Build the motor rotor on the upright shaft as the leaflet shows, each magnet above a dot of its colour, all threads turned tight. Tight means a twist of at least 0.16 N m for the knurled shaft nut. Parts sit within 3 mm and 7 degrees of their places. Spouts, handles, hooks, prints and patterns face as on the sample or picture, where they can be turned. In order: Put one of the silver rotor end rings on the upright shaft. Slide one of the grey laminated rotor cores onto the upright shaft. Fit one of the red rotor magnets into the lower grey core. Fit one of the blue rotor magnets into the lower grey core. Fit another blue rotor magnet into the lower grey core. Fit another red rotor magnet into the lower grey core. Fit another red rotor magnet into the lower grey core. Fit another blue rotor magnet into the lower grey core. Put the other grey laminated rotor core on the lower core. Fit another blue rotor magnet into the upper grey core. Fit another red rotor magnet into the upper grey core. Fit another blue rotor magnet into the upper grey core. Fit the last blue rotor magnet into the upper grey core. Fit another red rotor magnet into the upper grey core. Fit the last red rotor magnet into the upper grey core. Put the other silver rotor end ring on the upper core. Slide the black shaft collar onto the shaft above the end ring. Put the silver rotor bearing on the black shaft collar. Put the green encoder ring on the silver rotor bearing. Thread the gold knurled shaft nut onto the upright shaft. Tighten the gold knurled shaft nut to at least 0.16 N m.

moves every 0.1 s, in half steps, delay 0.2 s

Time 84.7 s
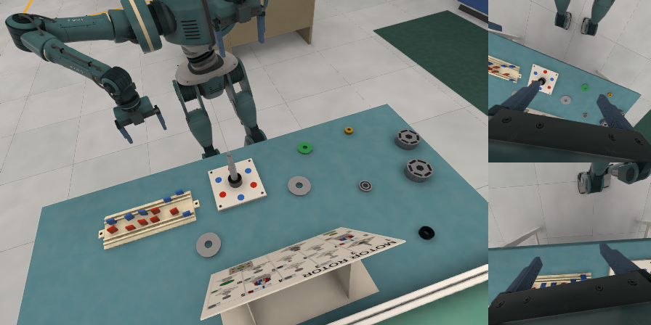C552 R398656407500600500590500544110e334575438 L486598426500600501590500544110e535555482

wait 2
L501502496498500500500
L503504487496500499500
L507506478492502500500
L509508469487502499500
L513510462485502499500
L516512455481504498500e510520491
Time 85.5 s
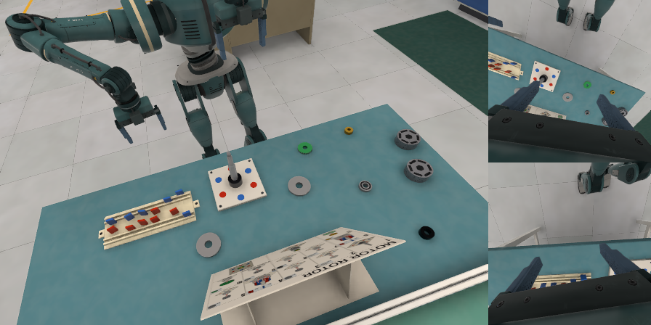C552 R398656407500600500590500544110e334575438 L488599421501600495590502543110e536556481

L520514446477506497500e512524491
L524514439474506496500e513524493
L527512434472506494500e513524493
L530510429469508493500e513526493
L534510422467510492500e512530491
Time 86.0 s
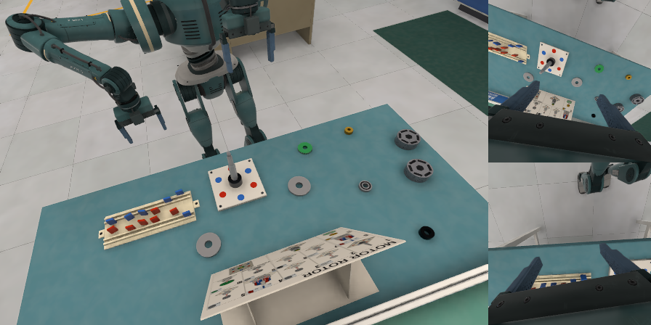C552 R398656407500600500590500544110e334575438 L494603404503596471593508537110e538562479

L538508419465510490500e514534490
L540504418464510486500e515536492
L544502417461512483500e515538492
L546498419460516479500e515540492
L547496421459516475500e515542494
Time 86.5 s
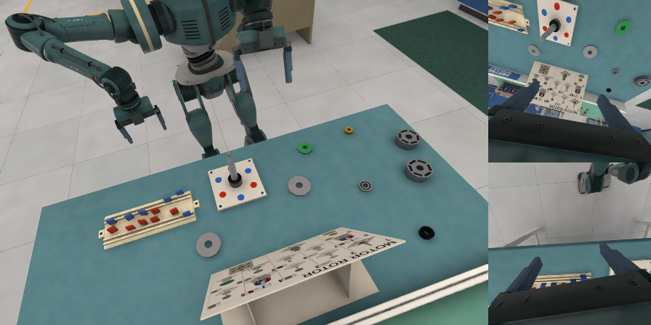C552 R398656407500600500590500544110e334575438 L504605384508582443597507525110e542571476

L548492425458518471500e515544494
L547490429459520467500e516548496
L545490438460520462500e516550500
L540492443461520458500e515552501
L531492451464522455500e513554501
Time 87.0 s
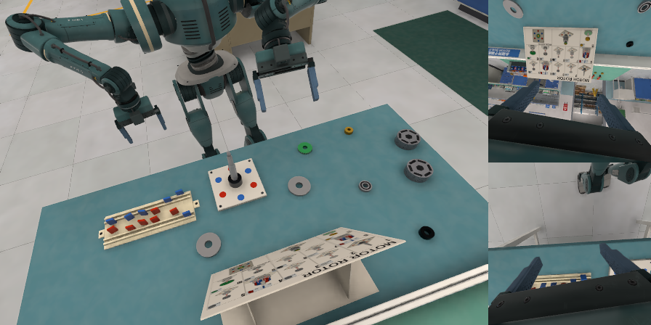C552 R398656407500600500590500544110e334575438 L516603364514552416599485508110e546584475

L525494461465522451500e511552502
L519498469466524446500e511554503
Re502496500 L508502475470526444500e510552506
L500502482471526439500e505548505
L489508488474526434500e503548503
